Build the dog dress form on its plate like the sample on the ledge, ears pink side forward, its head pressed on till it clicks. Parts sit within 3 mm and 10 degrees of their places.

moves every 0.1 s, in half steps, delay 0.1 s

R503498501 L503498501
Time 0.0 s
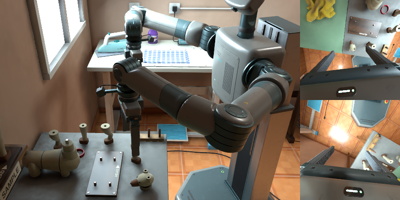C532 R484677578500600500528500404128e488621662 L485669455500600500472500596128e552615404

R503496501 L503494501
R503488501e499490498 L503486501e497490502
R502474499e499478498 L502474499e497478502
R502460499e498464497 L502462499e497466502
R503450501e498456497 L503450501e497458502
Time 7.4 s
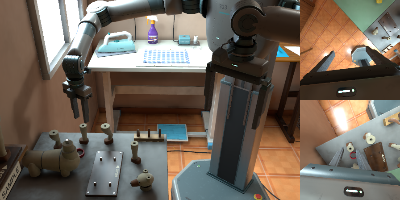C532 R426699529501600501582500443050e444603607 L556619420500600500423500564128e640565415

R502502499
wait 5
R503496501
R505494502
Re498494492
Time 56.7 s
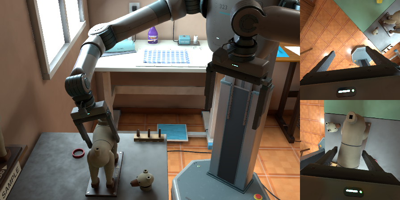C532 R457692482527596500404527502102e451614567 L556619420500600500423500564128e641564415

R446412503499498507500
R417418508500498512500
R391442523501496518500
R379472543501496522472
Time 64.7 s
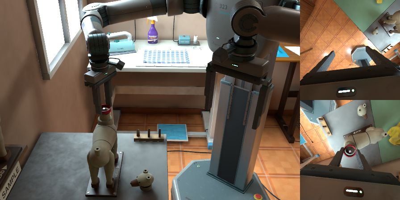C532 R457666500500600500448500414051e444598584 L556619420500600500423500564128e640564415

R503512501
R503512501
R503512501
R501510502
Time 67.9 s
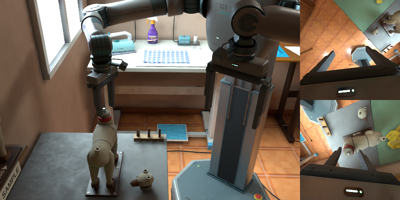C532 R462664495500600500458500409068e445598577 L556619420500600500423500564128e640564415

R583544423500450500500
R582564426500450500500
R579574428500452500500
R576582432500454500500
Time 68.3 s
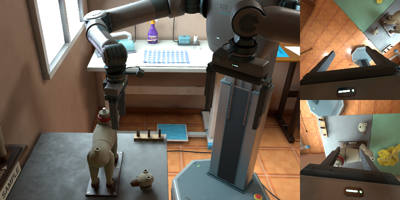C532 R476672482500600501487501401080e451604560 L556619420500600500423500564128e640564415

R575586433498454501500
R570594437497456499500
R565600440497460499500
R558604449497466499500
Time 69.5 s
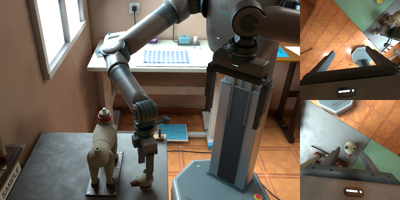C532 R497709462499600500533500406080e468622539 L556619420500600500423500564128e641564415

hold
hold
R499498503
R498498504
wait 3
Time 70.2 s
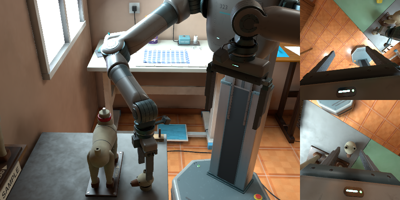C532 R497709462499600500533500406080e468622539 L556619420500600500423500564128e641564415

R499508503
R499518503
R502538503499502498500
R501554502
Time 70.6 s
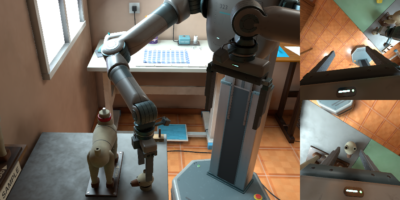C532 R497711462499600500533500406080e468623539 L556619420500600500423500564128e641564415

R502564503
R501560502500500500500
R501544502
R499528503
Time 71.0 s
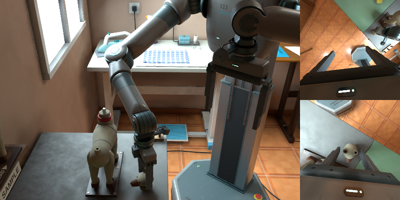C532 R497723462500600500532500405080e472629539 L556619420500600500423500564128e640564415

R499514503
R502506503500500500469
hold
hold
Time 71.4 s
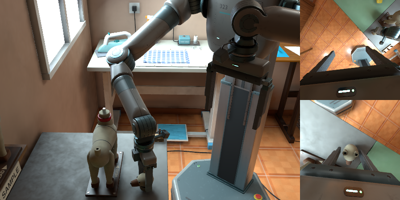C532 R497725462500600500532500405057e473630539 L556619420500600500423500564128e640564415

hold
R501494502
R499482503
R498464504498502501490
R493432508498508501500
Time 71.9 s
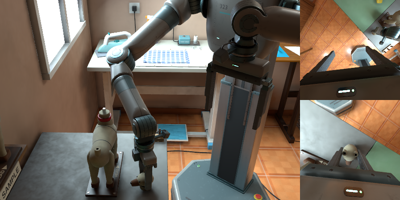C532 R497724462500600501532500405057e472629539 L556619420500600500423500564128e640564415

R489404513500516500500
R478382522500528500500
R473378529502538499500
R465382536502548499500
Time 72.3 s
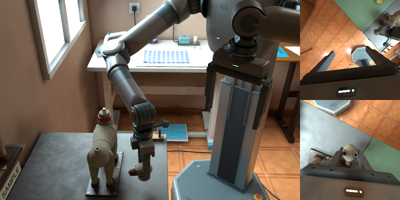C532 R495707464500600500521500402056e464620543 L557619420500600500423500564128e641564415

R461388540502554499500
R457396545500558500500
R455402546500560500500
R453406547500562500500
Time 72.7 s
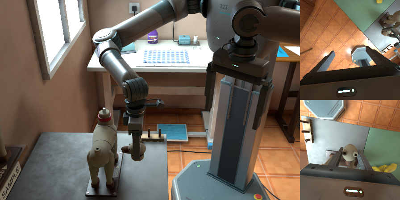C532 R489690470500600500493500400056e458614549 L556619420500600500423500564128e641564415

R454410549502566499500
R452416550502568499500
R452420550502568499500
R451426551500568500500
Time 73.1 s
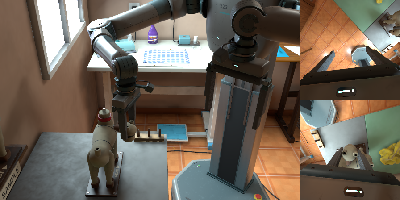C532 R479673479500600500451500413056e451605561 L556619420500600500423500564128e641564415

R449428552500570500500
R447432553500572500500
R448438555502574499500
R446444556502574499500
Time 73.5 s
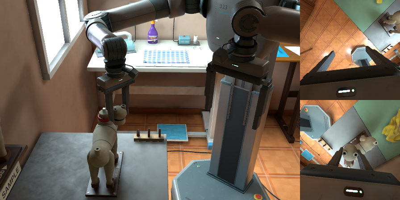C532 R470661487500600500419500441056e447600571 L556619420500600500423500564128e641564415

R448452555500574500500
R449466552501572502500
R454480549501566502500
R463500537500550500500
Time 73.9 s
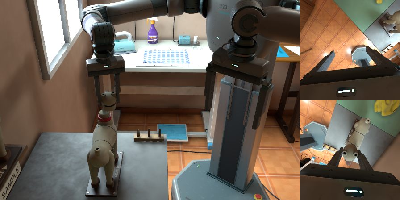C532 R461653497500600500402500482056e444597581 L556619420500600500423500564128e641564415

R477514524500534500500
R489520513
R497516506
R501508502501502502500
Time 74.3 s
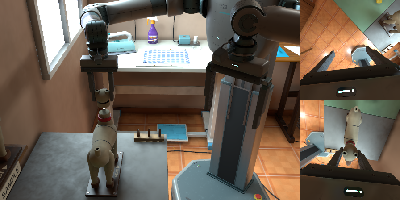C532 R457656501500600500400500502056e444598585 L556619420500600500423500564128e640564415

hold
hold
hold
hold
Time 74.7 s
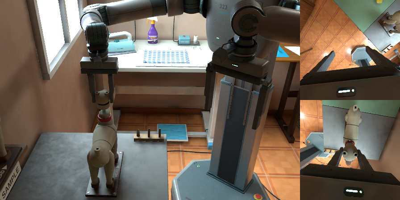C532 R457657501500600500400500502056e444599584 L556619420500600500423500564128e640564415

hold
hold
R503498501
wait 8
R503500501499500498500
R504502500
R504506500
R504508500
R503510501
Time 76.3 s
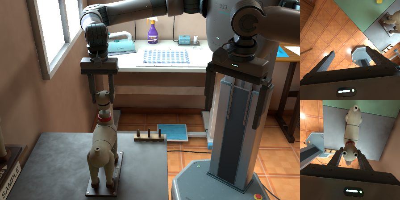C532 R457658500501600500400501502056e444599584 L556619420500600500423500564128e640564415

R501512502
R501512502
R501512502
R503512501
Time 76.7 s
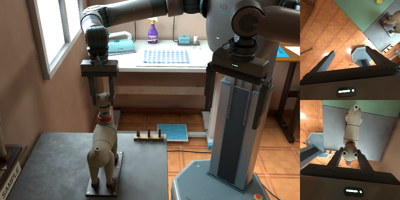C532 R457660500501600500400501503056e444600584 L556619420500600500423500564128e640564415

R503514501
R503516501
R503514501
R503518501
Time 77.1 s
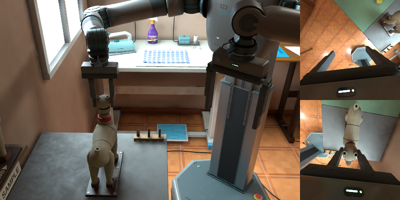C532 R457661500500600500400500503056e444601584 L556619420500600500423500564128e640564415

R503522501
hold
hold
hold
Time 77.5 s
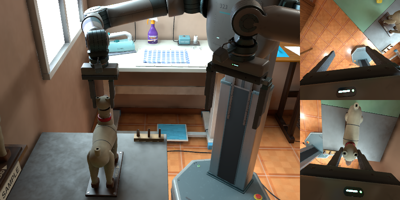C532 R457663500500600500400501503056e444602584 L556619420500600500423500564128e640564415

R503506501e500500500
R503502501500502500518e499494498
R503500501
hold
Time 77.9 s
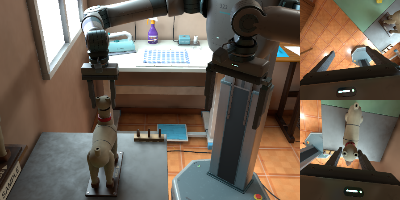C532 R457663500501600500400501503074e444601584 L556619420500600500423500564128e640565415

hold
R503492505
R502482503
R502464503
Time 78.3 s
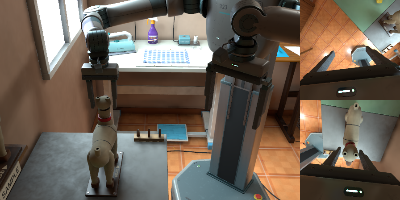C532 R457662500500600500400500503074e444600585 L556619420500600500423500564128e641564415

R506434503
R514408508
R539406524
R568422542500498500460
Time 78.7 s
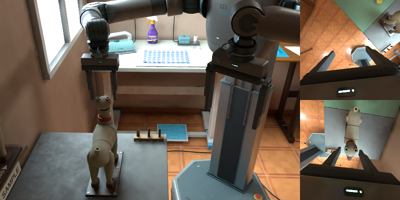C532 R459649501500600499400500503074e443595585 L556619420500600500423500564128e640564415

R597462562500498500460
R614498571500498500460
R619536573502500499481
R616560572
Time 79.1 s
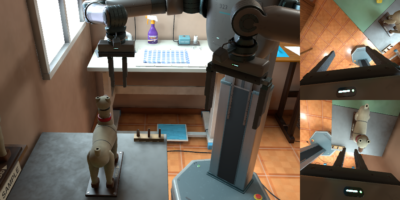C532 R477646512499600499400499502026e443594589 L556619420500600500423500564128e640564415

R609578567
R603590564e508552507
R597600558
R589608556
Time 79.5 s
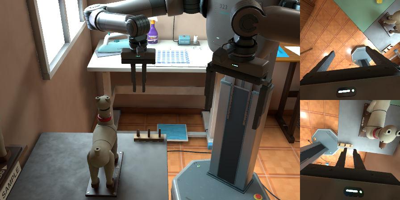C532 R493659522500600500400500503026e444601591 L556619420500600500423500564128e640564415

R579616547
R570624543
R559630536
R549634530500498500500e529586516
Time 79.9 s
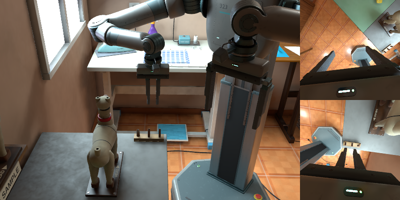C532 R507683531500600500400500503026e448619592 L556619420500600500423500564128e640564415

R536632523e529574516
R528626517e528566517
R518604511e523552517
R511578507e517536513
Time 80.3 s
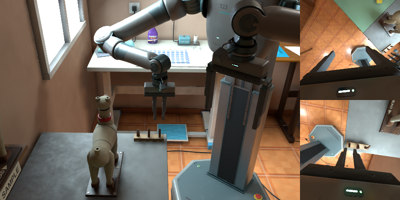C532 R512703534500600501400500502026e452628593 L556619420500600500423500564128e640564415

R505550504
R501532502
hold
hold
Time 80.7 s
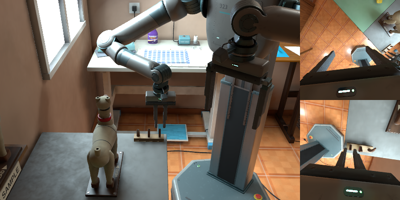C532 R513712534500600500400500502026e455634595 L556619420500600500423500564128e640564415

R501500502
hold
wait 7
R501510502
R501522502
